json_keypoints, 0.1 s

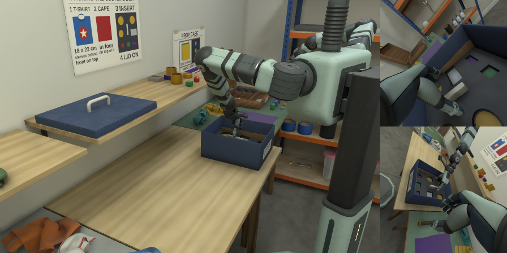R 400 -280 282, 0 0 -100, 31 95 0, 35, tips 12 15 104, 17 63 106, 3 63 105, -11 64 102. L 444 -13 113, -6 -5 -100, -42 91 -2, 60, tips 12 10 103, 13 -89 104, 5 -37 62, -9 -34 55. Base. Camera -429 994 693, 72 -58 -39, -63 -78 0
{"right": {"points": [399.7, -280.2, 402.0, 391.2, -306.2, 281.9, 408.1, -253.5, 282.1], "thumb": [12.4, 15.3, 104.2], "index": [17.5, 63.2, 105.6], "middle": [3.2, 63.3, 105.1], "ring": [-10.8, 63.7, 102.3]}, "left": {"points": [451.2, -7.2, 232.8, 427.3, 23.2, 112.3, 461.0, -49.8, 114.0], "thumb": [12.4, 10.3, 103.0], "index": [12.6, -89.0, 103.6], "middle": [5.3, -36.5, 62.3], "ring": [-8.6, -33.7, 55.4]}, "base": [0.0, 0.0, 0.000]}

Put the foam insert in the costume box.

{"right": {"points": [399.6, -280.2, 402.0, 391.2, -306.1, 281.9, 408.1, -253.5, 282.1], "thumb": [12.5, 15.1, 104.2], "index": [17.4, 63.5, 105.6], "middle": [3.3, 63.4, 105.1], "ring": [-10.8, 64.1, 102.3]}, "left": {"points": [449.9, -7.1, 237.3, 424.6, 21.7, 116.6, 466.4, -47.1, 118.3], "thumb": [12.2, 10.1, 103.6], "index": [12.1, -88.6, 103.4], "middle": [4.7, -36.4, 62.0], "ring": [-8.6, -33.7, 55.3]}, "base": [0.1, 0.0, 0.000]}
